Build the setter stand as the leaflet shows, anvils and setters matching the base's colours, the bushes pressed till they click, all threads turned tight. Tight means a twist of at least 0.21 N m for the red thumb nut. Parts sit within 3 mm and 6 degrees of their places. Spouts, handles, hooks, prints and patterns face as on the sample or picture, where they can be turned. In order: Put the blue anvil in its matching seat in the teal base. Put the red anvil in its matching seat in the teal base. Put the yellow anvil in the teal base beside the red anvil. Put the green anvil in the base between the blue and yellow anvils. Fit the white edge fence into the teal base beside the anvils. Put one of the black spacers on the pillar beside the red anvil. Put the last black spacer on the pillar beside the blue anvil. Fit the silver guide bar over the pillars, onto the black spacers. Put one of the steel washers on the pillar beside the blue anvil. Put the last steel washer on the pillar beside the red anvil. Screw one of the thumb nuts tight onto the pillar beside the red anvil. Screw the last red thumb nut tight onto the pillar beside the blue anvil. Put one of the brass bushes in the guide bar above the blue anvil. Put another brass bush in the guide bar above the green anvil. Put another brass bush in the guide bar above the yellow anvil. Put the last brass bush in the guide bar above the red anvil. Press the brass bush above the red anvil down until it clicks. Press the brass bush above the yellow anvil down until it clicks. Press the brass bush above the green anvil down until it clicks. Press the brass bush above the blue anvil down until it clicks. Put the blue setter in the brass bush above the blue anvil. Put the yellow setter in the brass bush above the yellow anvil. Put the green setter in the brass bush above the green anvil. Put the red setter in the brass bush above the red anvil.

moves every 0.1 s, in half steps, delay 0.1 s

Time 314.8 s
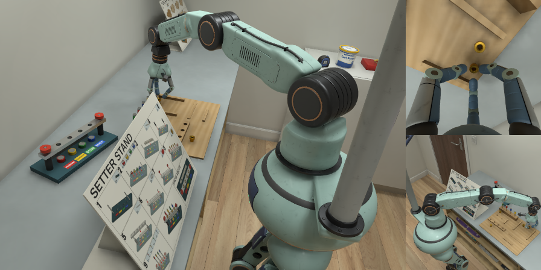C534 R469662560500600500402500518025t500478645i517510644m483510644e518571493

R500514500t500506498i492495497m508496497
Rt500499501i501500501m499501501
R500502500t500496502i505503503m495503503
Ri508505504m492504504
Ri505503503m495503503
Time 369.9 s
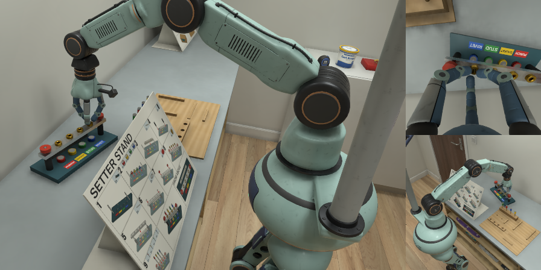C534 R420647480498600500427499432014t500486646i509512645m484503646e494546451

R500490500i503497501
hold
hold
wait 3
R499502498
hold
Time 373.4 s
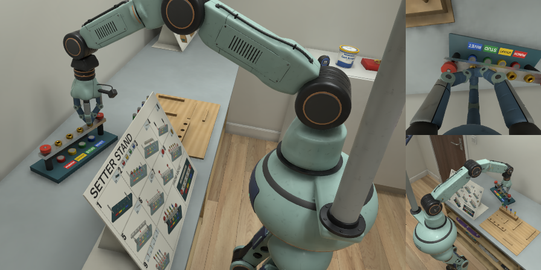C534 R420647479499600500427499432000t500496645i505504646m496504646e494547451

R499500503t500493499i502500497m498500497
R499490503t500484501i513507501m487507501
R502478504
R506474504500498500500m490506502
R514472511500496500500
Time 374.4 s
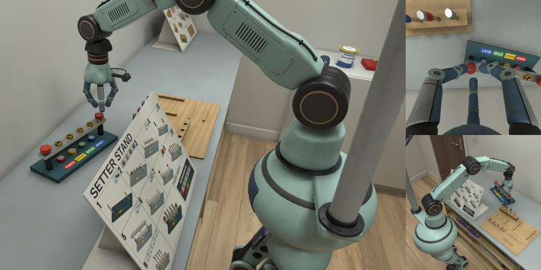C534 R431636488499600500430499429025t500479646i518510647m482511646e500536454

R575482562499496498500
R575486562502496499500
R569490558502496499500
R565494554499494498500
R554502545
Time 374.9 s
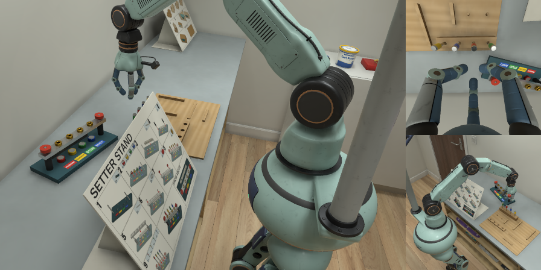C534 R450632505499600500433499426025t500479646i518510647m482511646e511526461

R544510537502496499500
R532520527502496499500
R521524517
R508524507
R501522502
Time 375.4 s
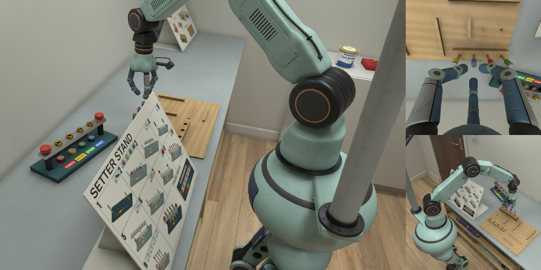C534 R460636513500600500435500424025t500479646i518510647m482511646e516525466

R500518500
R500512500
hold
R500502500
hold
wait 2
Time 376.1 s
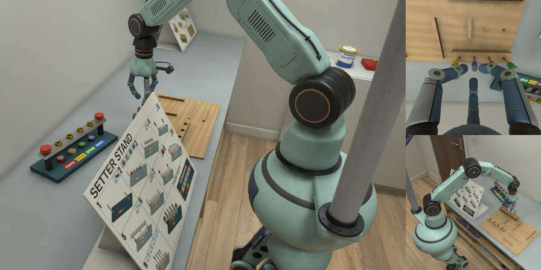C534 R460640513500600500435500424025t500479646i518510647m482511646e515527467

R498506496
R496512495
R497518497
R500524500
R500524500
R500520500
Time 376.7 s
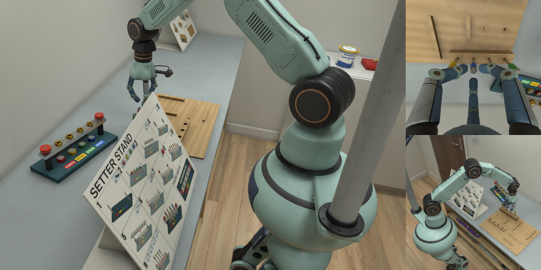C534 R459644513500600500435500424025t500479646i518510647m482511646e513529467

R500516500
R500514500
R500508500
hold
hold
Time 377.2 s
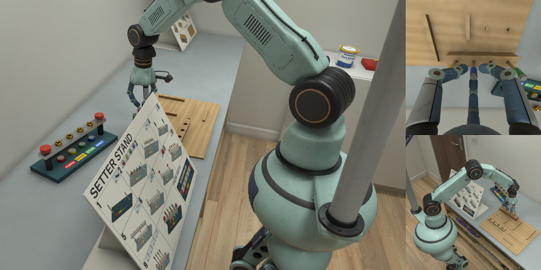C534 R459648513500600500435500424025t500479646i518510647m482511646e512532468

R500500500
hold
Rt500504500i495497500m504498500
hold
Rt500504500i495497500m504498500
Rt500504500i495497499m504497500
Rt500504500i495497499m504497500
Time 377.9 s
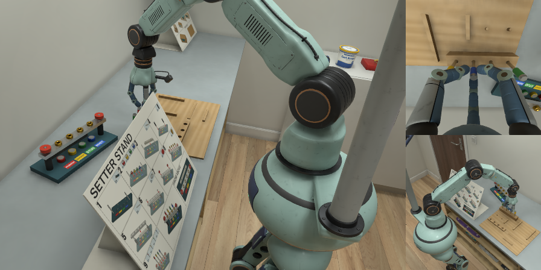C534 R459648513500600500435500424016t500484646i513508647m486508646e512532468

Rt500504500i495497500m504497500
Rt500501499i499499499m501499499
Rt500504498i495497497m505497497
Rt500507496i491495494m509495494
Rt500508496i490494494m511494494
R500494500
R500484500
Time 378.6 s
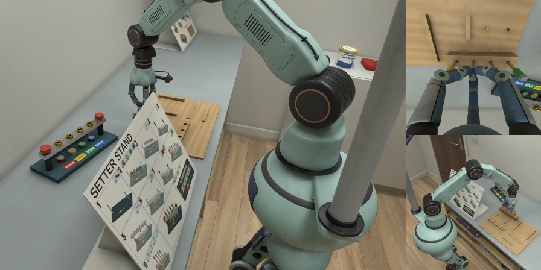C534 R459648513500600500435500424009t500487646i510506646m489506646e512532468

R502468499
R502456499
R500442500
R497430499
R483426486
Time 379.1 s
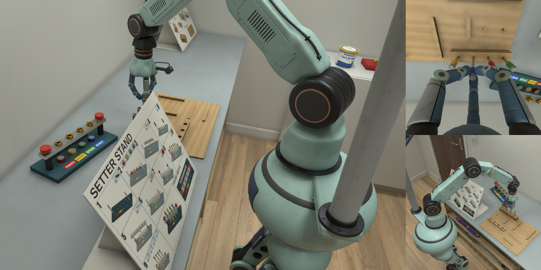C534 R460638513500600500435500424009t500486646i510506646m490507646e515526466

R457434465t500508496m508494495
R438452447
R427464439500502500500
R424474436
R421480435
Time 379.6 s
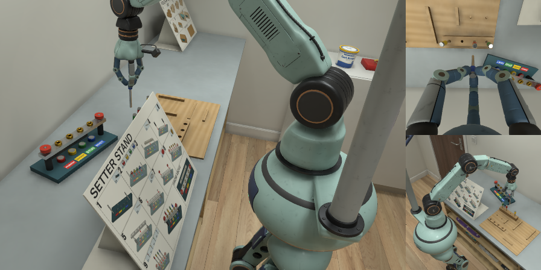C534 R449623504500600500435500424009t500486646i510506646m490507646e513522458

R421484435
R428490441500502500500
R438498447i491493494m507493495
R446504455
R457512465
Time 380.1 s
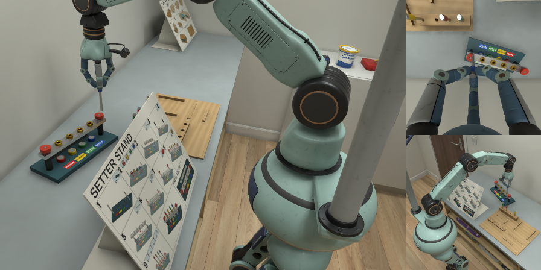C534 R427618485500600501434501425009t500486646i510506646m490507646e503530451

R474522477
R486526489
R494524496
R499518498
R500512500
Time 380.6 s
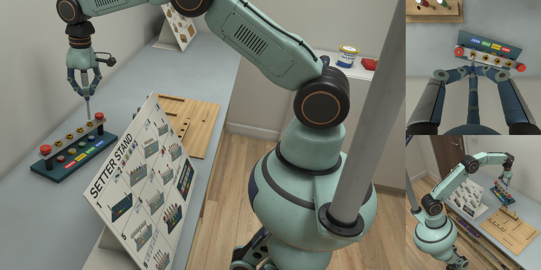C534 R420624479500600500434500425009t500486646i510506646m490506645e498536449

R500508500i492493495m507494496
hold
R501502502
hold
R500500500
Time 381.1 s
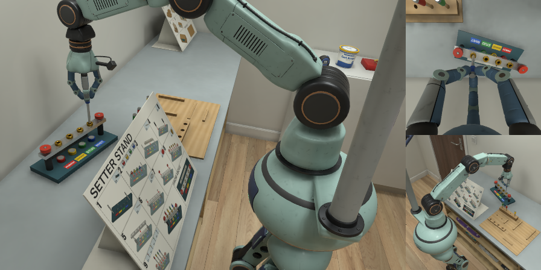C534 R420626479500600500434500425009t500486646i510506646m489506646e498537449

hold
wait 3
R499502498502502499500
R499504498504502498500
R499506498
R499510498
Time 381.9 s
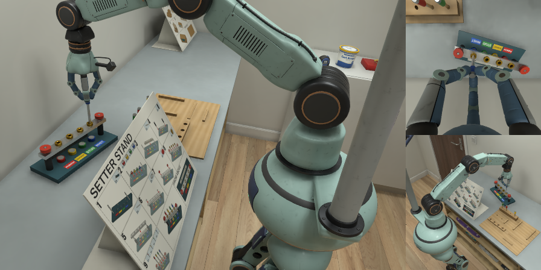C534 R420626479500600502433502426009t500486646i510506646m489506646e497537448

R500516500
R500522500i493492495m506493496
R500528500
R500532500
R500532500
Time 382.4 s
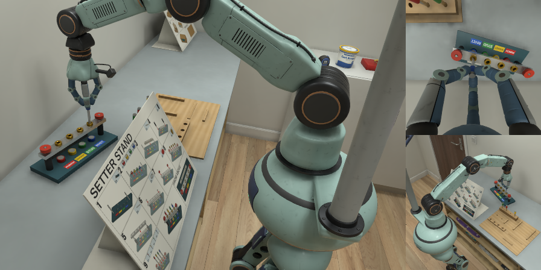C534 R420631479501600502433502426009t500486646i510505646m489506646e496540449

R500530500
R500526500
R500522500
R500516500
R500510500
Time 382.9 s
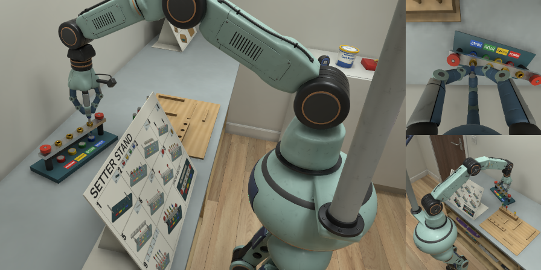C534 R420640479501600502433502426009t500486646i510505646m489506646e495543449

R500504500
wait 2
Rt500505498i496496498m503497499
Rt500501500i499500500m501500500
Rt500498500i502501500m498501500
Rt500496500i504502500m496502500
Rt500494500i507503500m494503500
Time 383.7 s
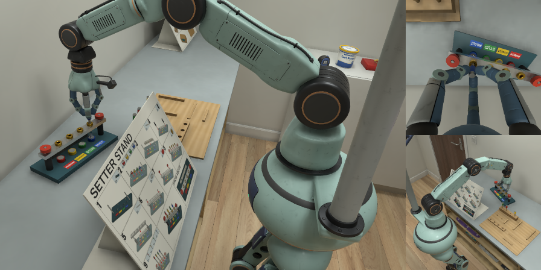C534 R420641479501600502433502426013t500484647i511506646m488507646e495544449

Ri506504500
Rt500498500
hold
Ri501501501
Rm499501501
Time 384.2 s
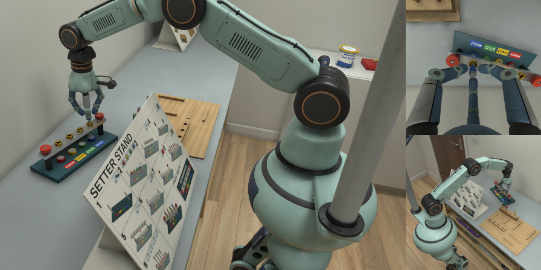C534 R420641479501600502433502426025t500479647i518510646m483510646e495544449

R500492500
R500482500m499501500
R501470502
R505460506
R518460520500498500500
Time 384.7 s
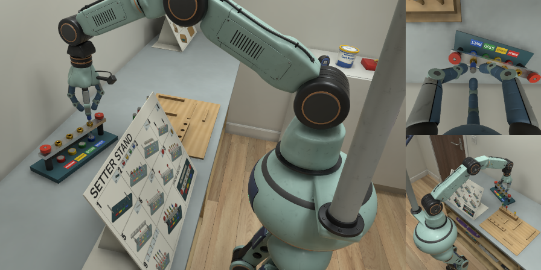C534 R420636479500600502433502426026t500479647i518511647m482511646e495542449

R537468538
R552478555
R562486566497500499500
R567492573
R569496574
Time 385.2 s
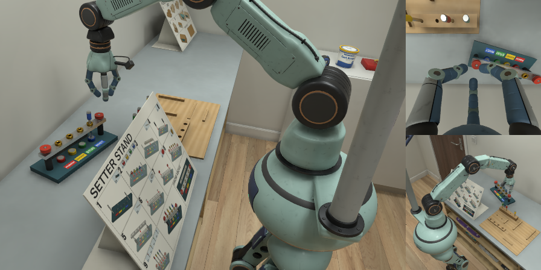C534 R433629493500600501434501425026t500479647i518511647m482511646e503533454

R572500575500498500500
R571504573
R565506569
R562508566500498500500
R554512559
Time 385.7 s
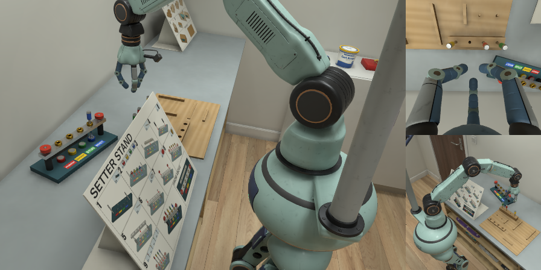C534 R452630513500600501435500424026t500479647i518511647m482511646e512528464

R547518549
R535522537499500498500
R522526523
R510528513500500500500
R503522505
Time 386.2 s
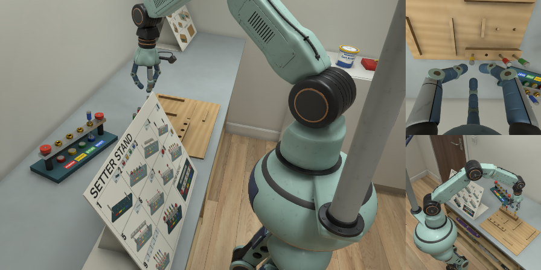C534 R462636524500600500435500424026t500479647i518511647m482511646e516529471

R500518500
R500514500
R500508500
R500504500
hold
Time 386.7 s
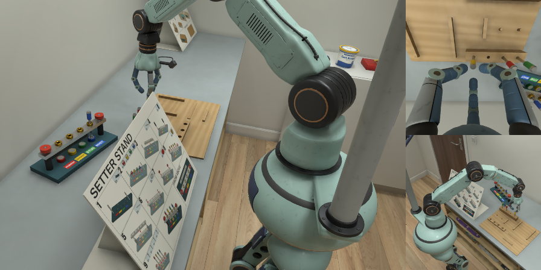C534 R462639524500600500435500424026t500479647i518511647m482511646e516531472

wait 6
R500498500
hold
hold
hold
R501506502
R503514501501500502500
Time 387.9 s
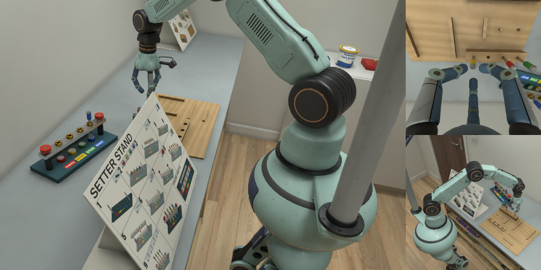C534 R462639524500600500435500424026t500479647i518511647m482511646e516531472

R503520501
R501522502
R500524500
R500524500
R500518500
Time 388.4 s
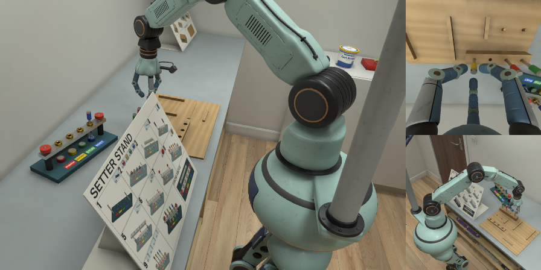C534 R462644524499600500435500424026t500479647i518511647m482511646e515534473

R500512500
R500508500
R500506500
hold
hold
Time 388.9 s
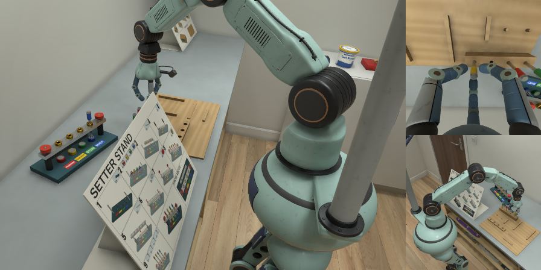C534 R462648524499600500435500424026t500479647i518511647m482511646e514535474

hold
Rt500505500i495497500m504498500
hold
Rt500505500i495497500m504498500
Rt500505500i495497500m504498500
Rt500505500i495497500m504498500
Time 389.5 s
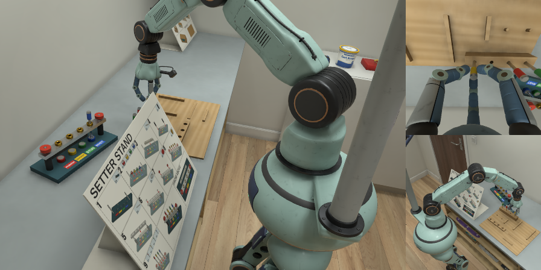C534 R462648524499600500435500424016t500484647i513508647m485509646e514535474

Rt500505500i495497499m504497500
Rt500501500i498499499m501499500
Rt500504498i494496496m505497497
Rt500507496i490494494m509495494
Rt500509495i488493493m511493493
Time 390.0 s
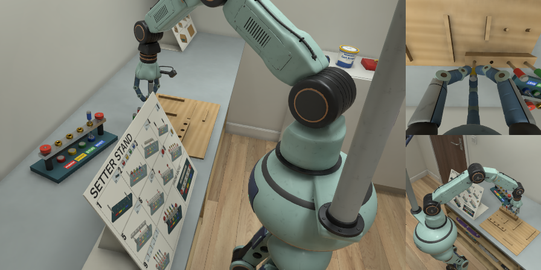C534 R462648524499600500435500424010t500488647i511506647m487507647e514535474

R500494500m511494494
R500482500
R500470500
R500458500
R500444500
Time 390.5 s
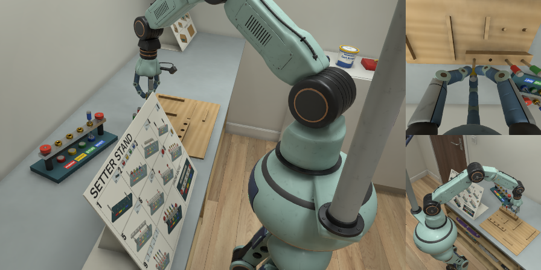C534 R462643524499600500435500424009t500489646i510506647m488507646e515534473

R500432500
R491432485
R471440456
R454454433
R447470423
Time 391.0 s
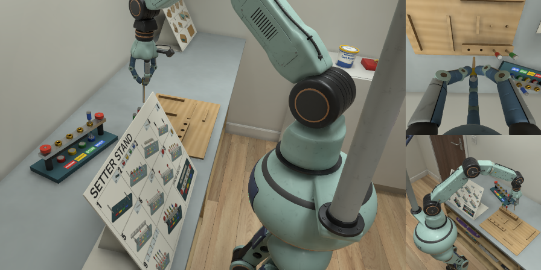C534 R458626518499600501435500424009t500489646i510506647m488507646e517525467

R444478418499502498500
R445482415
R443484416
R444488418
R442490419
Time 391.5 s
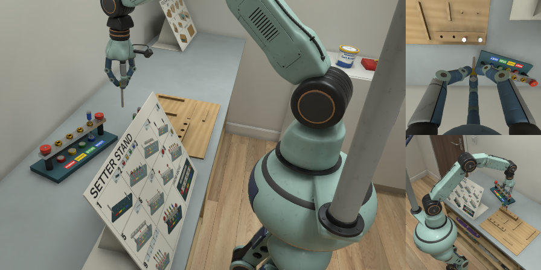C534 R442621495500600500434500425009t500489646i510506647m488507646e512522456

R439490420i488495494
R437492421500502500500
R435494427
R435496431
R436500437
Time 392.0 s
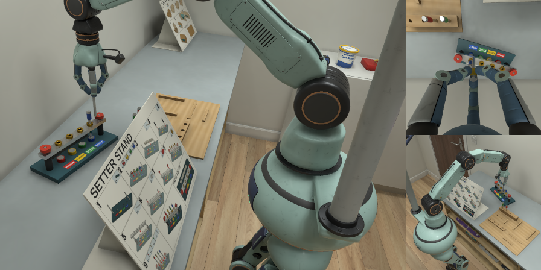C534 R425618473500600501434501425009t500489646i510506647m488507646e504526446

R441504448
R448508458
R457514469
R468520479
R482524491
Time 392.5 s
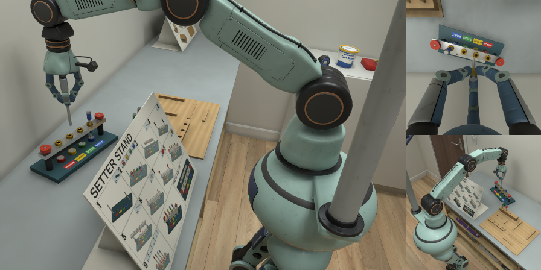C534 R411621461500600500434501425009t500489646i510506647m488507646e494539440

R492522497
R500518500
R500512500
R500506500500502500500
R500504500
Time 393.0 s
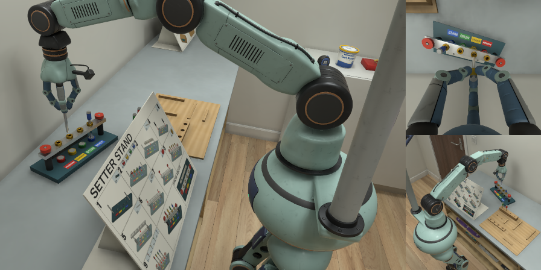C534 R409626460500600500434500425009t500489646i510506647m488507646e492543440

hold
hold
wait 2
R504502498
R507506497501500502500
R507508497503500503500
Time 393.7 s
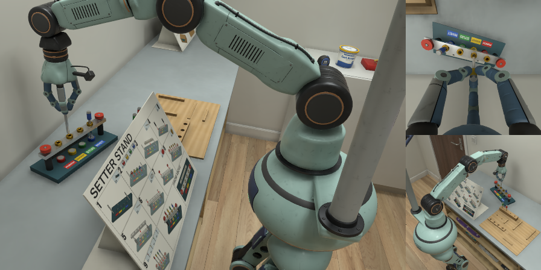C534 R410627460500600500433500426009t500489646i510506647m488507646e492543440

R505508497
R504510498
R500510500
R500516500
R500522500
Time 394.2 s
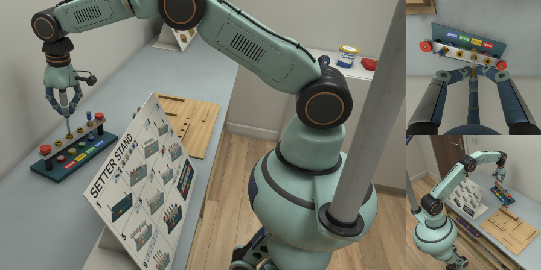C534 R411629459499600502433501426009t500489646i510506647m488507646e493541439

R500528500
R500532500
R500532500
R500530500
R500526500
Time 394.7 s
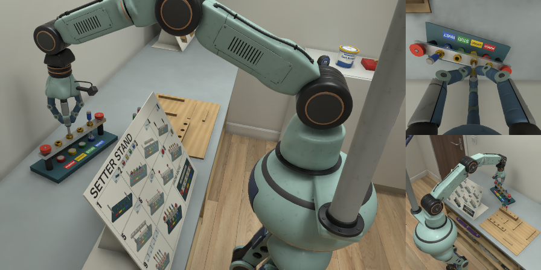C534 R411638459499600502433501426009t500489646i510506647m488507646e491544439

R500522500
R500516500
R500510500
R500504500
hold
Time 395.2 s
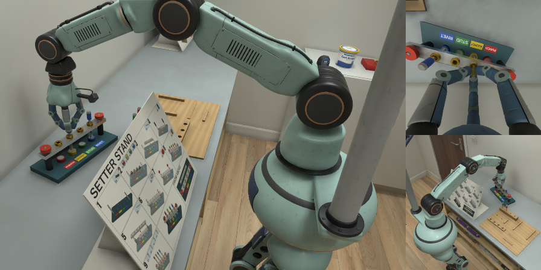C534 R411642459499600502433501426009t500489646i510506647m488507646e490547440

hold
Rt500504498i494497497m505497497
Rt500501500i499500500m501500500
Rt500498500i502501500m498501500
Rt500496500i504502500m497502500
Rt500492499i507504499m494503499
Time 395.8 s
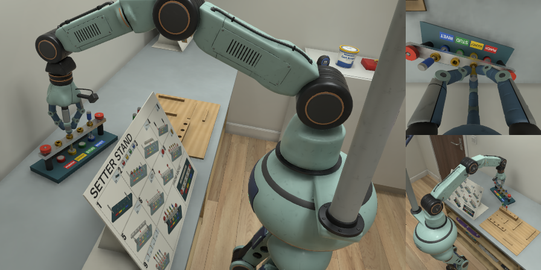C534 R411642459499600502433501426013t500487647i512507647m486508647e490547440

Rt500493500m494503500
Rm497501500
hold
hold
hold
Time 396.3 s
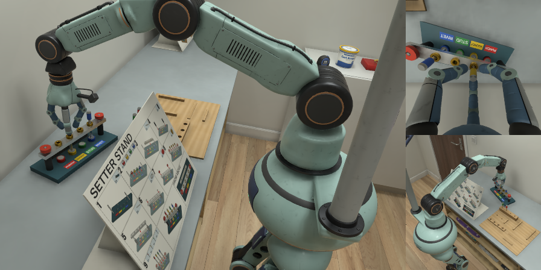C534 R411642459499600502433501426026t500480646i518511646m481511646e490547440

R500492500
R500482500
R501472502
R501460502
R513454509500502500500
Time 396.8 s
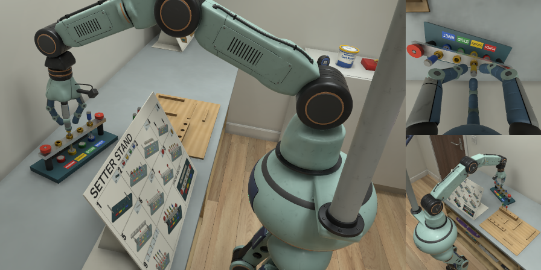C534 R411638460499600502433501426026t500479646i518511646m481511646e491545440

R532458522500506500500
R553464537499506498500
R568472548499506498500
R577480552499506498500
R579486556499506498500
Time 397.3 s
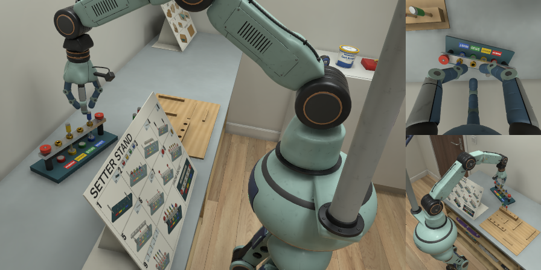C534 R424628469499600502429500429026t500479646i518511646m481511646e499532443

R582492559499506498500
R582498559499504498500
R576504555500504500500
R569510549500506500500
R559518541499506498500
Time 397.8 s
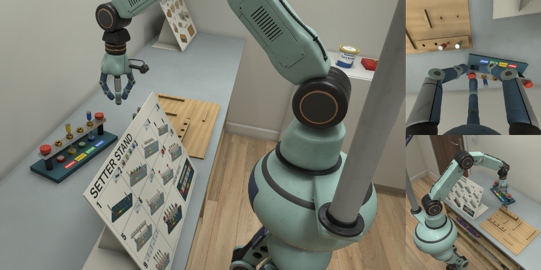C534 R445627484499600501426500433026t500479646i518511646m481511646e511519449

R546530532499506498500
R530534521
R517536512499504498500
R507532506
R501526502
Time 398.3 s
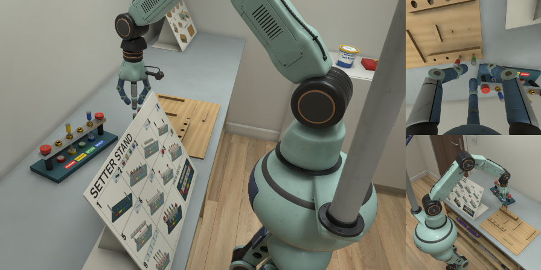C534 R455635491500600500423500436026t500479646i518511646m481511646e514519454

R500518500
R499512498
R499508498
R500506500
hold
